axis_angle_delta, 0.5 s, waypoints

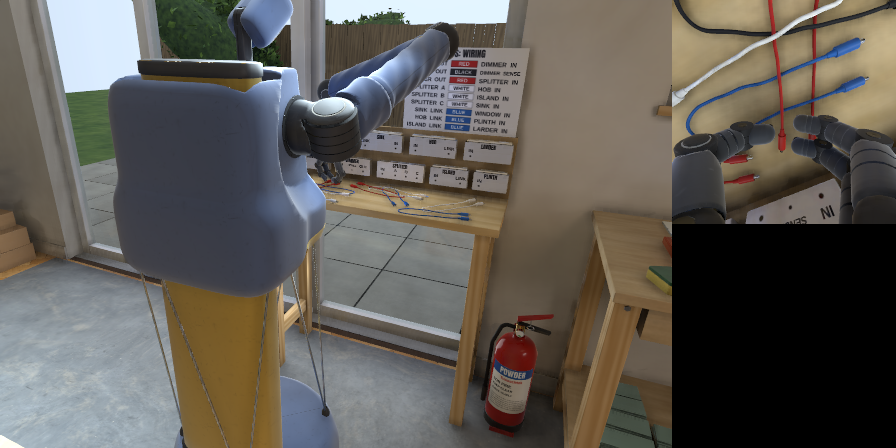R 648 8 875, 13 3 -99, 51 85 10, 19, tips 0 -22 158, 15 20 160, -15 20 160. Camera -963 -661 1377, 86 34 -37, 38 -93 1

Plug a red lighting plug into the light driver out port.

position: 2.0 -0.8 -2.4; rotation: -0.10 -0.14 0.99 2.1; gripper: 2.0; thumb: 0.0 -0.1 0.0; index: 0.0 0.0 0.0; middle: 0.0 0.0 0.0
